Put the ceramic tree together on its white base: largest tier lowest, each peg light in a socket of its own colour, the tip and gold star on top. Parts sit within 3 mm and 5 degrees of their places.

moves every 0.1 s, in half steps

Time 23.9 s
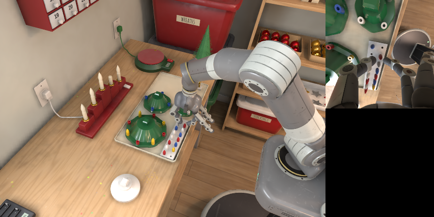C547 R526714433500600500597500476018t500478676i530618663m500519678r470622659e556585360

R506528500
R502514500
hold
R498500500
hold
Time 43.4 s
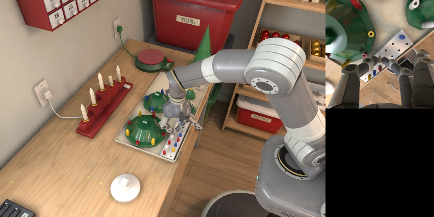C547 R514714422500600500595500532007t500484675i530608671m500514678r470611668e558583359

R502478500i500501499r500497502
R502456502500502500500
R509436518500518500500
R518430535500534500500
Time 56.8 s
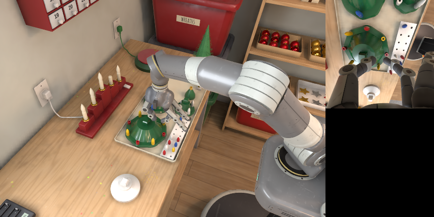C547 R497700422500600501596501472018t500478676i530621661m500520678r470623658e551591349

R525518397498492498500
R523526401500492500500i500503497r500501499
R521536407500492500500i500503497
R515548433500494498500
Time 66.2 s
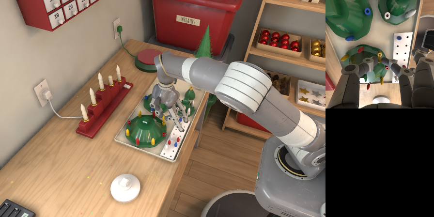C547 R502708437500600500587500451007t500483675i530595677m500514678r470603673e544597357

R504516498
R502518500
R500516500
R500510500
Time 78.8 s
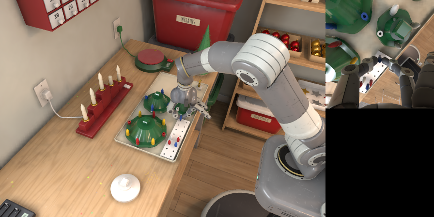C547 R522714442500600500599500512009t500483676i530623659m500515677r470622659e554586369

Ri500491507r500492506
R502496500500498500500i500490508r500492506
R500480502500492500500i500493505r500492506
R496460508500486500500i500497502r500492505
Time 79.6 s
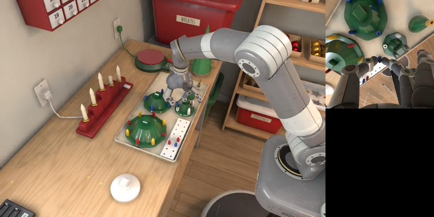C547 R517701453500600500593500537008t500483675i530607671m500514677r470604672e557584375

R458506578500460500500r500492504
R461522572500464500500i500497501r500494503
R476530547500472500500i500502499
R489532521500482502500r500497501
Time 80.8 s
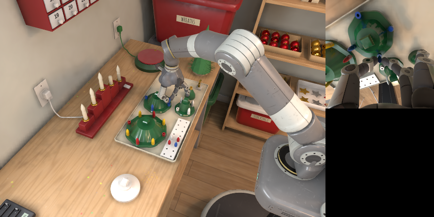C547 R509711468500600499577500564008t500483675i530606672m500514677r470594676e549595390

R500508500
hold
hold
R500508500
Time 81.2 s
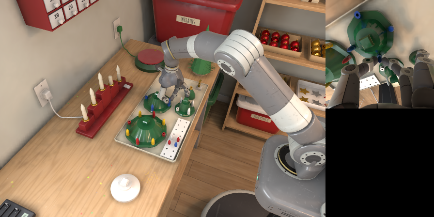C547 R509712468500600500577500564008t500483675i530606672m500514677r470594676e548596391

R500516500
hold
hold
hold
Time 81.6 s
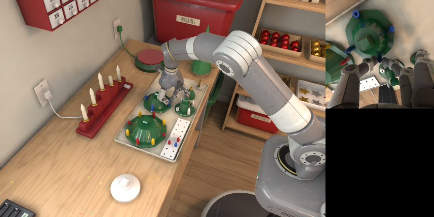C547 R509714468500600500577500564008t500483675i530606672m500514677r470594676e548597391

R500500500
Rt500505498m500493497
R500498500t500502499i500501500m500497499
Rt500499500m500501500
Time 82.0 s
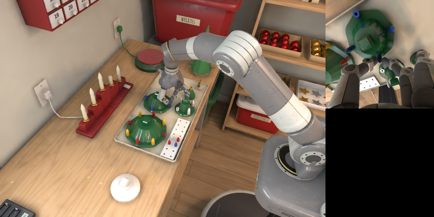C547 R509713468500600500577500564009t500483675i530606672m500515678r470594676e548596391

Rt500498500m500502500
R500496500t500496500i500500501m500503500
R500482500t500497500i500500501
R500464496500502500500i500502499m500502500r500504498
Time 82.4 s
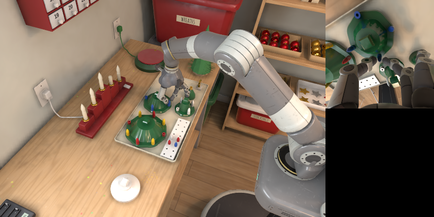C547 R509711468500600500577500564015t500480675i530606672m500518678r470594676e548596391

R503442478500508500500t500498500i500509494m500502500r500515492
R504428456500514500500i500511493r500517491
R504440428500516500500i500507495r500516490
R503464404500516498500i500506495r500515490
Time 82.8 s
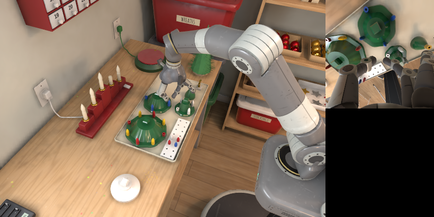C547 R510698456499600500583501555018t500478675i530615665m500519678r470612667e555587381

R505486394500516498500i500509492m500501500r500513491e528468423
R505500392500518498500i500506495r500510493e528474427
R505510390500518498500r500505496e531476434
R507518394498516498500i500504497r500502498e529480440
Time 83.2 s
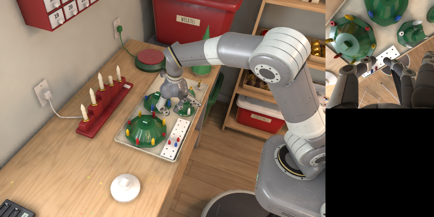C547 R510698432500600501590500544019t500478676i530621661m500520678r470624658e562580365

R507536400498516500500i500505496
R504552412500516500500r500501499
R501566444500514498500r500503497
R501570474498510498500i500502498r500503497
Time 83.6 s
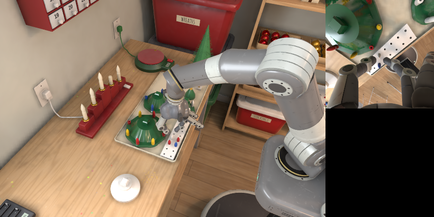C547 R511710416500600500594500533019t500478676i530623659m500520678r470623659e562581355

R502554494
R502534498r500503497
R502514498500500502500i500503497
R500504500
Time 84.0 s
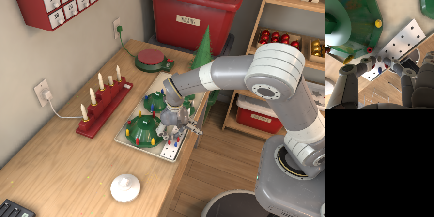C547 R511717415500600500595500532019t500478676i530622659m500520678r470622659e557584356

hold
hold
Rt500503500i500502498m500497500r500503498
R498498502500498500500t500504500m500496500
hold
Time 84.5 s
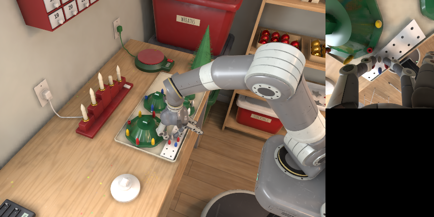C547 R511717416500600500594500533015t500480675i530621660m500518678r470623658e558584356

Rt500504500i500503497m500496500
R500488500t500504500m500496500
R500478500500502500500t500504500m500496500
R500482500t500501500m500499500
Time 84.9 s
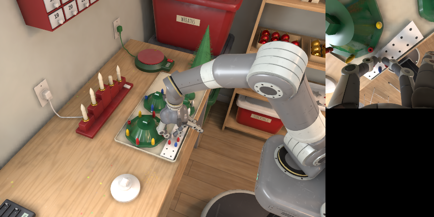C547 R511714416500600500595500532009t500483676i530621661m500515678r470625657e559583356

Rt500502499i500502498m500494498r500497502
Rt500505497i500498501m500490495r500493506
Rt500506497i500494504m500488495r500493506
R502498502500502500500t500508497i500493505r500492506
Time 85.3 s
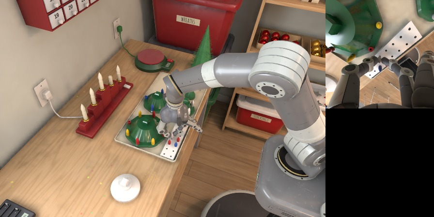C547 R511714416500600500595500532007t500484675i530615665m500514677r470619661e559583356

R503486514500514500500i500495503r500492506
R506476532500528500500i500498501r500492506
R511478554500542500500i500501499r500492505
R514486573500554500500i500503498r500492505
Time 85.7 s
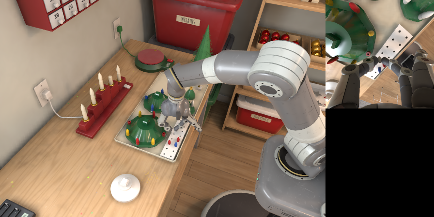C547 R513710423500600500599500513006t500484675i530604673m500514677r470610668e558583357

R514492581500560500500m500489496r500492505
R516494583500560500500r500492505
R516496583500560500500r500492504
R514496581500560500500r500493503
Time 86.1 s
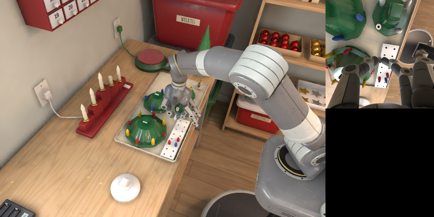C547 R515708438500600500596500473007t500484675i530605672m500514678r470602673e550590363

R514498581502558500500
R516498579502556500500i500503498r500496502
R513498563500546500500
R508498544500532500500
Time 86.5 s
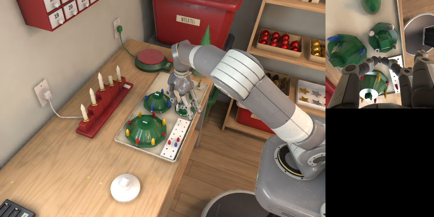C547 R519708456500600500575500434007t500484675i530605672m500514678r470596676e543598371

R503498522502516500500
hold
hold
hold
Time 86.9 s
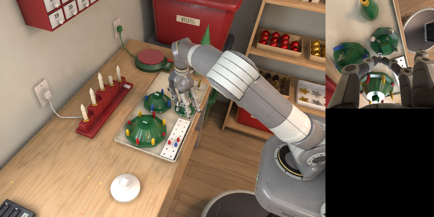C547 R519708460500600500568500427007t500484675i530605672m500514678r470594676e541599372

R502510500
R504518500
R502520500
R500518500
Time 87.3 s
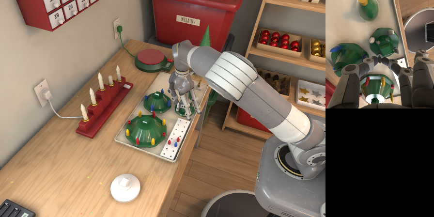C547 R520711460500600500568500427007t500484675i530605672m500514678r470594676e541600372

hold
hold
hold
R500508500
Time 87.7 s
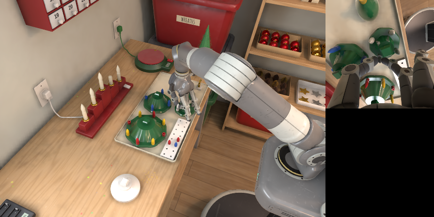C547 R520712460500600500568500427007t500484675i530605672m500514678r470594676e540601372

R500516500
R500512500
hold
hold
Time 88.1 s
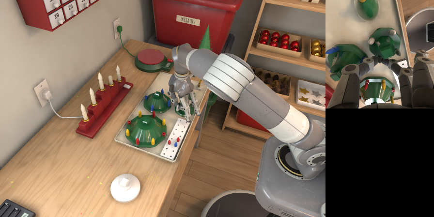C547 R520714460500600500568500427006t500484675i530605672m500514677r470594676e539602373

Rt500505498i500502498m500492497
R500500500t500502499i500501499m500497499
Rt500499500i500501500m500501500
R500498500t500498500m500502500
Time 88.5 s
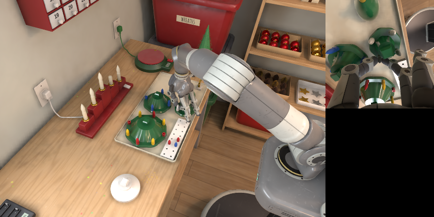C547 R520714460500600500568500427008t500484675i530602674m500515678r470594676e539602373

R500486498t500497500i500503498m500503500
R500470494500496500500t500496500m500503500
R501452472500486500500r500502499
R499446444500478500500i500511493m500502500r500515492
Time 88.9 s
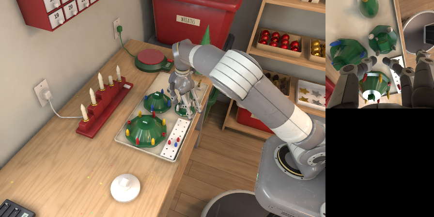C547 R520706456500600500573500432015t500480675i530605672m500518678r470595676e543597370

R498464416500472500500t500498500i500513491m500502500r500520489
R497490398498470500500i500515488r500523486
R497508394498470498500i500509493r500516489
R497516394500470498500i500508493r500511491
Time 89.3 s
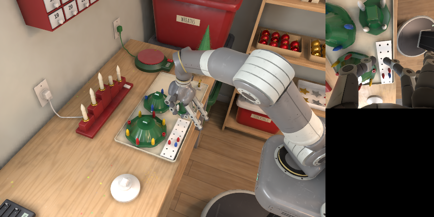C547 R519704437500600500585500447018t500478675i530619662m500519678r470618663e553588356

R497522392500470500500i500506495
R497528398498470500500r500504496
R498538424498476500500i500503497r500505496
R498546452500484500500
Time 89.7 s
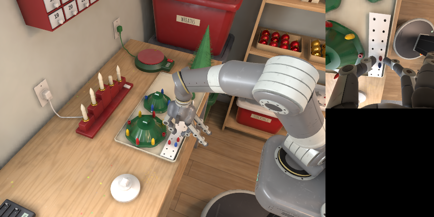C547 R518711415500600500595501468018t500478675i530623659m500520678r470622659e560585346

R499542478500492498500
R502530494i500503497r500501499
R500516500i500504496
hold
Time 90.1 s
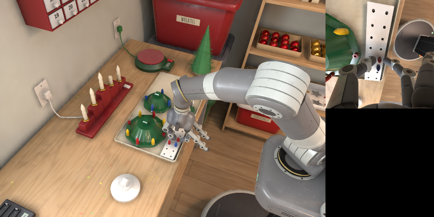C547 R518717413501600500595500470018t500478675i530622660m500520678r470625657e557587345

hold
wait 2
Rt500504500i500503497m500496500
R500498500500498500500
Rm500496500
